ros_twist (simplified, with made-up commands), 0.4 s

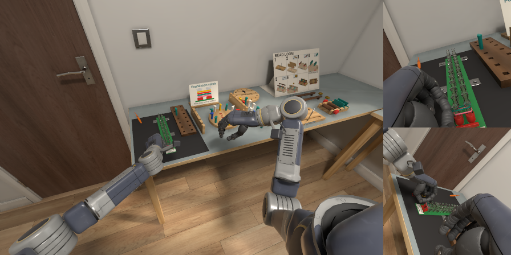R 493 -293 172, 22 27 -94, 60 72 35, 14, tips 15 32 124, 21 62 126, 3 62 125, -13 62 122, -27 64 110. L 661 -72 23, 40 -37 -84, -92 -18 -36, 0, tips 18 -39 106, 20 -49 107, 6 -45 63, -10 -43 56, -22 -42 51. Base. Camera 114 -28 597, 72 -24 -65, -32 -95 0

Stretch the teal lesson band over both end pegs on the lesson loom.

right_twist: {linear: {x: 0.000, y: 0.000, z: 0.000}, angular: {x: 0.00, y: 0.00, z: 0.00}}
right_gripper: {position: 0.014}
right_thumb: {thumb_x: 0.000, thumb_y: 0.000, thumb_z: 0.000}
right_index: {index_x: 0.000, index_y: 0.000, index_z: 0.000}
right_middle: {middle_x: 0.000, middle_y: 0.000, middle_z: 0.000}
right_ring: {ring_x: 0.000, ring_y: 0.000, ring_z: 0.000}
right_little: {little_x: 0.000, little_y: 0.000, little_z: 0.000}
left_twist: {linear: {x: -0.019, y: -0.001, z: -0.017}, angular: {x: 0.00, y: 0.00, z: 0.00}}
left_gripper: {position: 0.000}
left_thumb: {thumb_x: 0.000, thumb_y: 0.000, thumb_z: 0.000}
left_index: {index_x: 0.000, index_y: 0.000, index_z: 0.000}
left_middle: {middle_x: 0.000, middle_y: 0.000, middle_z: 0.000}
left_ring: {ring_x: 0.000, ring_y: 0.000, ring_z: 0.000}
left_little: {little_x: 0.000, little_y: 0.000, little_z: 0.000}
cmd_vel: {linear: {x: 0.000, y: 0.000}, angular: {z: 0.000}}
